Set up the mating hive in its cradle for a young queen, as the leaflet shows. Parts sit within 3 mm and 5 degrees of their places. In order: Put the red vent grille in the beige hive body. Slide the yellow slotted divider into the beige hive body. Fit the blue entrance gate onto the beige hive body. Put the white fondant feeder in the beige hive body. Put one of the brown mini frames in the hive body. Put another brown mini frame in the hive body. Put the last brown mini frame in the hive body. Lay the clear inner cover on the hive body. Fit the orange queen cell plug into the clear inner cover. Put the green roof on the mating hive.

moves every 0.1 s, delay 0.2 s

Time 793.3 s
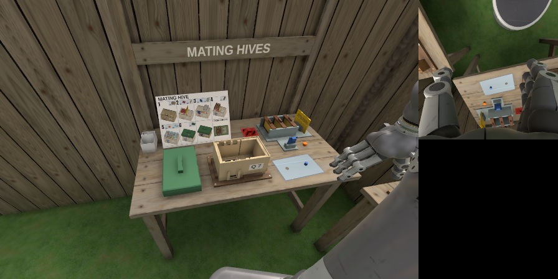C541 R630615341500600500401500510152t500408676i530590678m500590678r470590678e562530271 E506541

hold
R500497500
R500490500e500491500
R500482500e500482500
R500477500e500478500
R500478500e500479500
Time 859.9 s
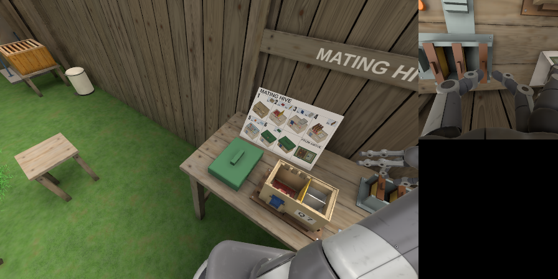C547 R681652339492600506422490562017t500478676i530625657m500519678r470625657e607555281 E509547

hold
R500499500500500499500
hold
R501504500
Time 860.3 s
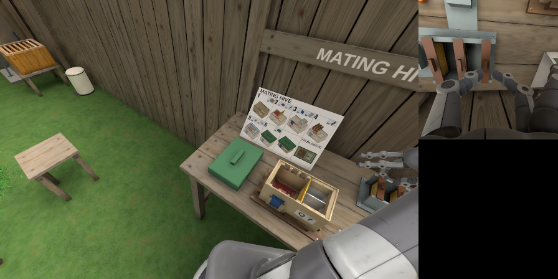C547 R682654340492600505421491560017t500478676i530625657m500519678r470625657e610558282 E509547

R502511499
R502517499
R501522499
R500520500
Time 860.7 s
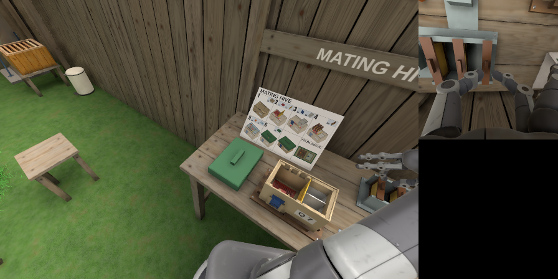C547 R683657340493600505421491560017t500478676i530625657m500519678r470625657e610558283 E509547

R500514500
R500507500
hold
hold
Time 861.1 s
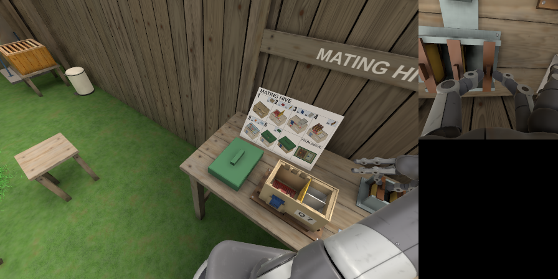C547 R683665340493600505421491560017t500478676i530625657m500519678r470625657e612561283 E509547

Rt500501500m500499500
Rt500505500m500495500
hold
Rt500505500m500495500
Rt500505500m500495500
Rt500505500m500495500
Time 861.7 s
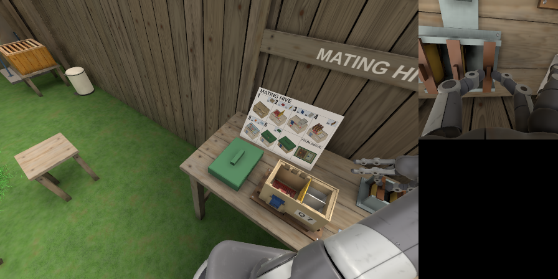C547 R683665340493600505421491560011t500482676i530625657m500516678r470625657e612561283 E509547

Rt500501500m500499500
Rt500504498i500497502m500492496r500498502
Rt500508496i500493506m500486493r500494505
Rt500511495i500492506m500483492r500492506
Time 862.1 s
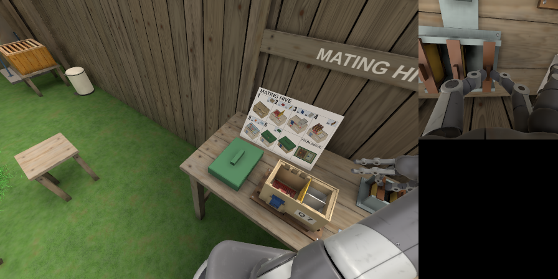C547 R683665340493600505421491560005t500485676i530624657m500513679r470625657e612561283 E509547

Ri500492506r500493506
R499495500i500492506m500483493r500492506
R499489500i500492505r500492506
R500476500i500492505r500492506
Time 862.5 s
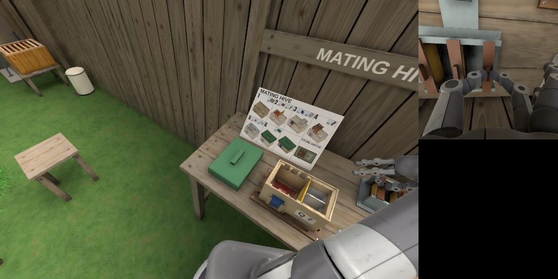C547 R683665339493600505421491560002t500486675i530615664m500512677r470617663e612561283 E509547

R500463500i500492505r500492505
R497454500i500492505
R491452500i500492504r500497501
R478456501i500492504r500496502
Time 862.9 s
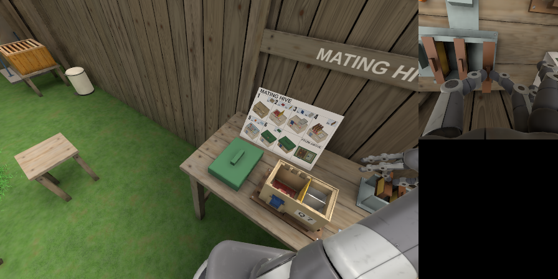C547 R683652340493600505420491560002t500486675i530605670m500511678r470606671e610558282 E509547

R461462502i500493504r500495503
R449470503r500494503
R443478503
R441485503
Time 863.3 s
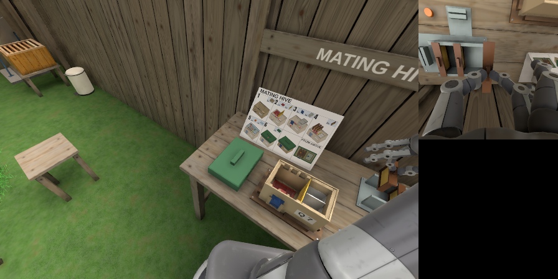C547 R670634340493600506420491560002t500486675i530596675m500511678r470601674e599547279 E509547

R439489503r500497501
R438492503
R438494503
R439495503
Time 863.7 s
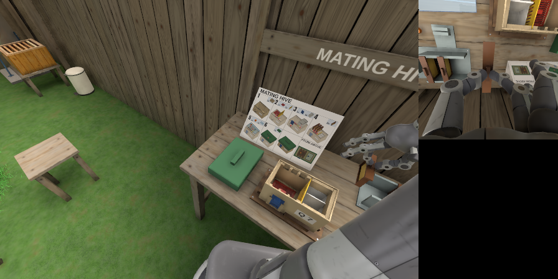C547 R644628341494600506421492560002t500486675i530595677m500511678r470596676e580534274 E509547

R439496503
R439498503
R439499503
R438499503
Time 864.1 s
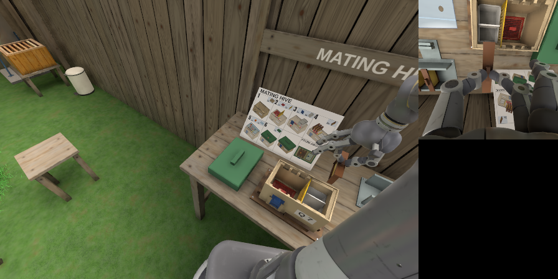C547 R617626342494600505420492560002t500486675i530595677m500511678r470595676e562527268 E509547

R439500503
R442504503
R446507503
R459510502
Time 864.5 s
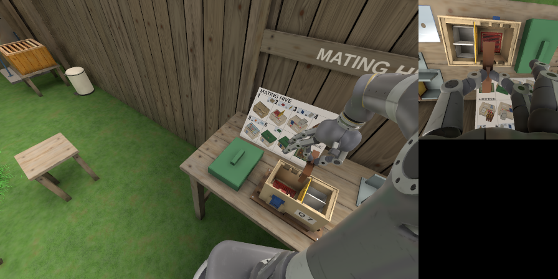C547 R590626343494600505421492560002t500486675i530595677m500511678r470595676e548525261 E509547

R475512501
R489509501
hold
R499500500
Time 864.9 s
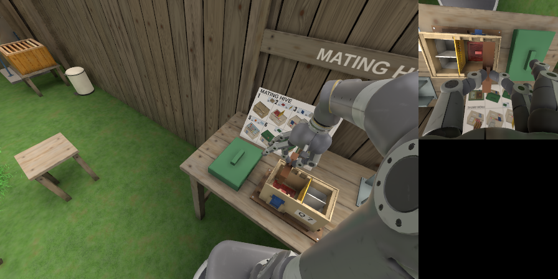C547 R574631344494600505420492560002t500486675i530595677m500511678r470595676e541524257 E509547

hold
hold
R501502500
R500505501
R500507501
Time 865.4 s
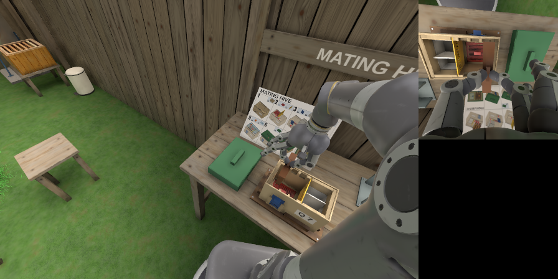C547 R574631344493600505421491560002t500486675i530595677m500511678r470595676e541524257 E509547

R500507500501500500500
R500508499
R500509499
R500515501
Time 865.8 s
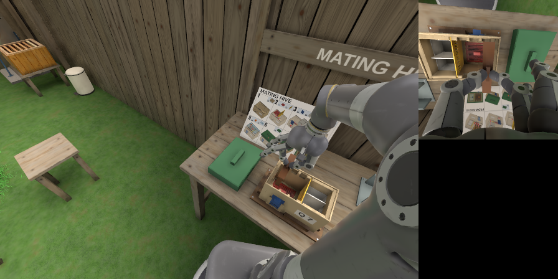C547 R574634344493600506421491560002t500486675i530595677m500511678r470595676e542524258 E509547

R500522501
R500528500
R500530500
R500528499
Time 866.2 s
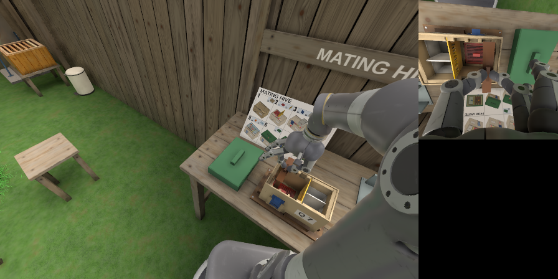C547 R574641344493600506421491560002t500486675i530595677m500511678r470595676e545524260 E509547

R500522499
R500516500
R500511500
R500506500
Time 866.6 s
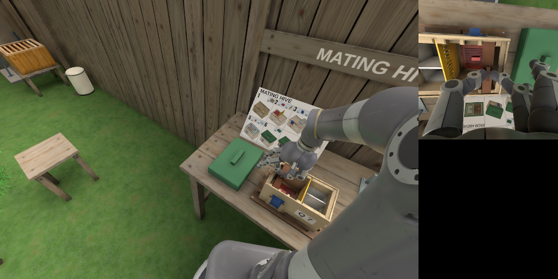C547 R574653344493600506421491560002t500486675i530595677m500511678r470595676e550525266 E509547

hold
hold
Rt500494500m500499500
Rt500496499
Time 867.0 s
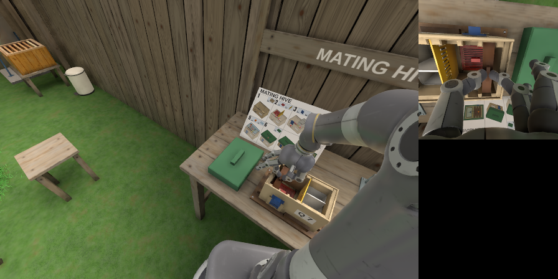C547 R574656344493600506421491560002t500486675i530595677m500511678r470595676e552526267 E509547

Rt500496499
Rt500496499
Rt500496500m500501500
Rt500498501
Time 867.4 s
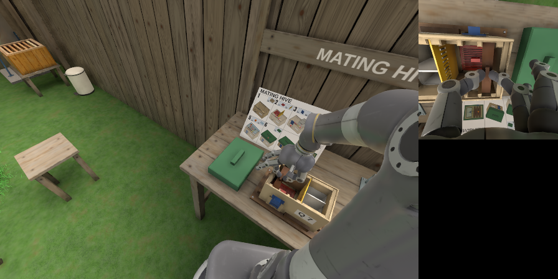C547 R574656344493600506421491560006t500481675i530595677m500510678r470595676e552526267 E509547

Rt500500501
hold
hold
Rt500501500
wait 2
R500494500t500499501i500527483m500510501r500529481
R501486500m500511501
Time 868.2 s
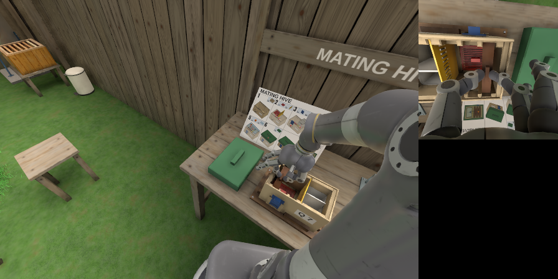C547 R574656344493600506421491560008t500479675i530595677m500511677r470595676e552526267 E509547

R505477499i500521485
R512473498i500510492m500502500
R528479496m500499500
R545487495m500498500
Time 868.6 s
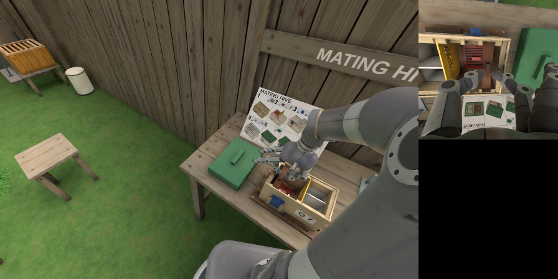C547 R575650344493600506421491560019t500478676i530619661m500520678r470622659e549525264 E509547

R556494494
R560497493
R561499492e532506509
R561501492
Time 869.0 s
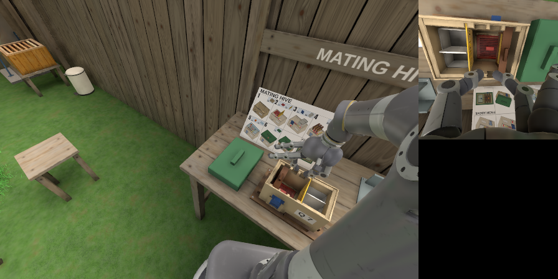C547 R592643342492600506421490560018t500478676i530625657m500519678r470624657e552525264 E509547

R564502491
R562502492
R560502493
R561503492
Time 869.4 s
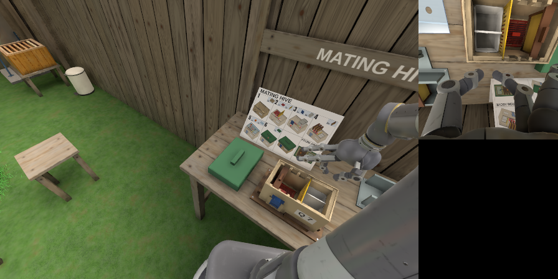C547 R619643338492600506421490560017t500478676i530625657m500519678r470624657e567529269 E509547

R561504492
R561504492
R561504492
R561505492500500499500
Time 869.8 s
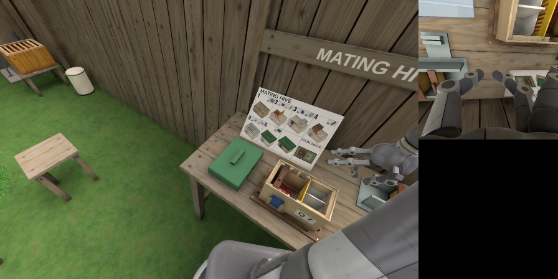C547 R646644335492599506421490560017t500478676i530625657m500519678r470624657e583535273 E509547

R561507492
R560508492
R555511493
R548513494
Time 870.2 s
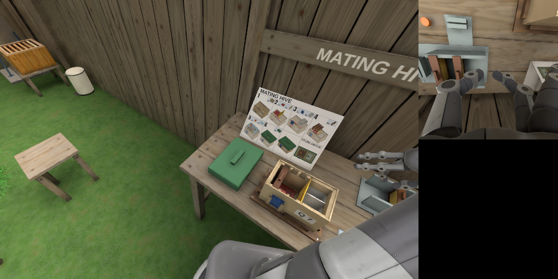C547 R674647332492600506420490560017t500478676i530625657m500519678r470624657e601547276 E509547

R534514496
R519513499
R507508500
hold
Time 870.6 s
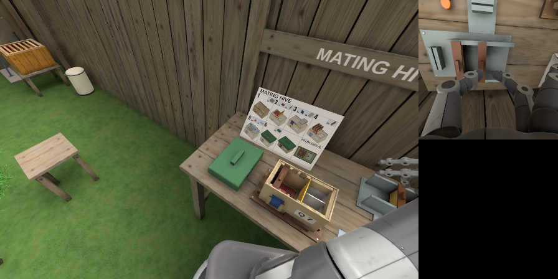C547 R694652329492599506421490560017t500478676i530625657m500519678r470624657e615563280 E509547

hold
hold
hold
hold
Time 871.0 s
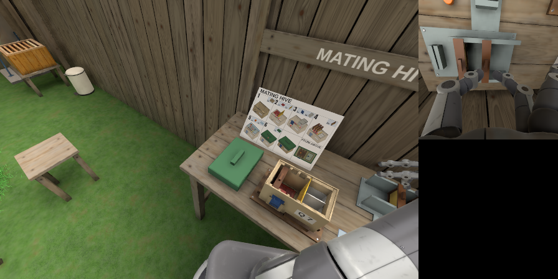C547 R697654329493600506420491560017t500478676i530625657m500519678r470624657e617564280 E509547

R500506500
R501513499
R501519499
R501522500500501500500
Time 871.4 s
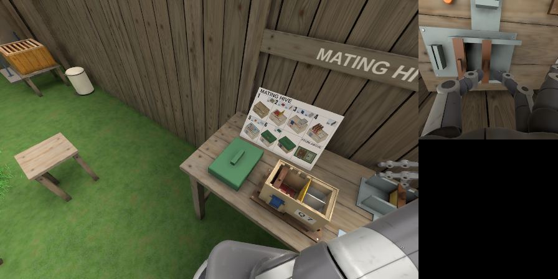C547 R697656329493600506420491560017t500478676i530625657m500519678r470624657e617565280 E509547

R500519500
R500512500
R500505500
hold
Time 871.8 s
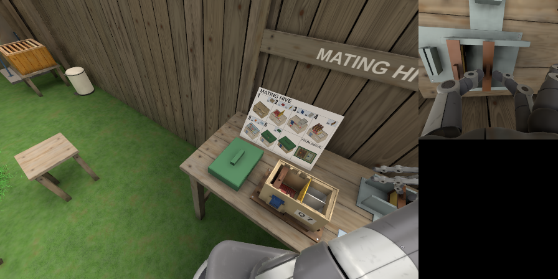C547 R697664329492600506421491561017t500478676i530625657m500519678r470624657e618567280 E509547

hold
hold
Rt500505500m500496500
Rt500506500m500495500
Rt500506500m500495500
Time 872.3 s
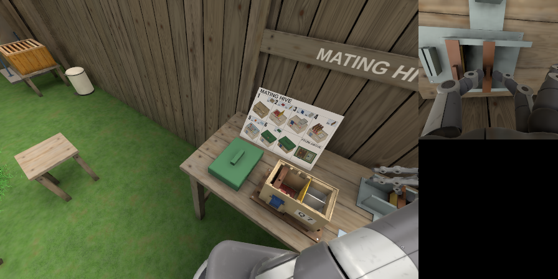C547 R697665329493600506421491561017t500478676i530625657m500519678r470624657e619568280 E509547

Rt500506500m500495500
Rt500506500m500495500
Rt500506500m500499500
Rt500504498i500499501m500493497r500499501
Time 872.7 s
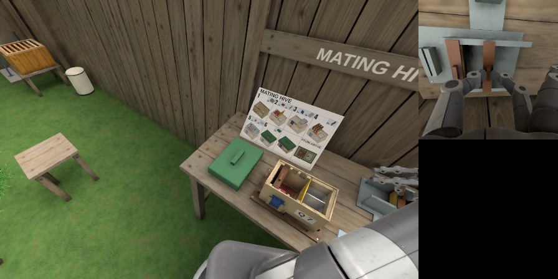C547 R697665329493600506421491561006t500485677i530625657m500514679r470624657e619568280 E509547

Rt500508496i500496504m500486494r500494505
R499499500t500511494i500492507m500480490r500493506
R500494500i500491507r500492506
R500486500t500512495i500492506m500480492r500492506
R500473500i500492506m500481492r500492506
